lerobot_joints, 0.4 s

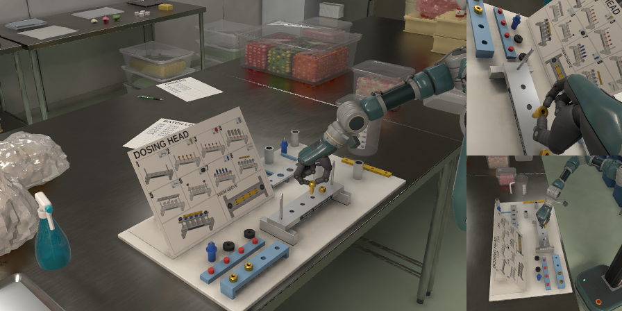R joints 75 81 -101 110 74 -30 7, 472 -306 123, -1 0 -100, 89 46 -2, 7, tips 18 31 107, 19 61 108, 6 44 63, -10 42 56, -22 41 51. Torso joints 777. Base. Camera 118 928 861, 39 -80 -45, -90 -43 -1
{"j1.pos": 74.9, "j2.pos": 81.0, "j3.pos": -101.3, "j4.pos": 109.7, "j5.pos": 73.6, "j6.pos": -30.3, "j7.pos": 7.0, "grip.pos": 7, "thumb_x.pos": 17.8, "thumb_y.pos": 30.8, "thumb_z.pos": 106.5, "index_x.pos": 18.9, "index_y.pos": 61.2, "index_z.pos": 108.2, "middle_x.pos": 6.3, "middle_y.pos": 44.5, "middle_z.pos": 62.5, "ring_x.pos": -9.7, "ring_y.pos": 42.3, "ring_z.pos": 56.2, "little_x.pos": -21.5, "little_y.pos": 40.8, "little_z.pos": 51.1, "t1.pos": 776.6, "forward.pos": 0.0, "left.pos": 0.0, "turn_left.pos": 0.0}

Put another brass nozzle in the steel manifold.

{"j1.pos": 72.2, "j2.pos": 80.4, "j3.pos": -102.1, "j4.pos": 103.1, "j5.pos": 81.8, "j6.pos": -26.1, "j7.pos": -3.8, "grip.pos": 0, "thumb_x.pos": 18.2, "thumb_y.pos": 35.1, "thumb_z.pos": 103.7, "index_x.pos": 20.0, "index_y.pos": 52.7, "index_z.pos": 103.3, "middle_x.pos": 6.3, "middle_y.pos": 44.5, "middle_z.pos": 62.4, "ring_x.pos": -9.8, "ring_y.pos": 41.7, "ring_z.pos": 56.3, "little_x.pos": -21.2, "little_y.pos": 40.9, "little_z.pos": 51.0, "t1.pos": 776.7, "forward.pos": 0.0, "left.pos": 0.0, "turn_left.pos": 0.0}
